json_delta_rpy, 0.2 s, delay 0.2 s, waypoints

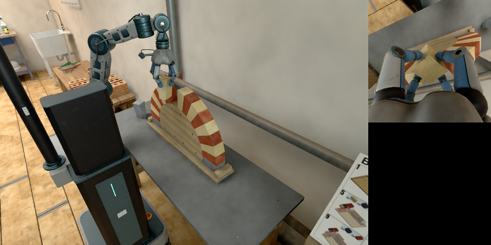R -117 -398 399, -1 8 -100, 43 -90 -7, 51, tips 0 -35 156, 31 0 155, 0 35 157, -32 0 156. Base. Camera -980 95 821, 69 -47 -56, -60 -80 -7

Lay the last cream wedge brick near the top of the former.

{"arm": {"position": {"x": 13.4, "y": -32.6, "z": 2.8}, "rotation": {"roll": -5.4, "pitch": 7.2, "yaw": -18.7}, "grip": 0.23, "thumb": {"thumb_x": 0.0, "thumb_y": 28.4, "thumb_z": -14.0}, "index": {"index_x": -37.9, "index_y": 0.0, "index_z": -23.3}, "middle": {"middle_x": 0.0, "middle_y": -42.6, "middle_z": -25.5}, "ring": {"ring_x": 39.2, "ring_y": 0.0, "ring_z": -23.5}}}
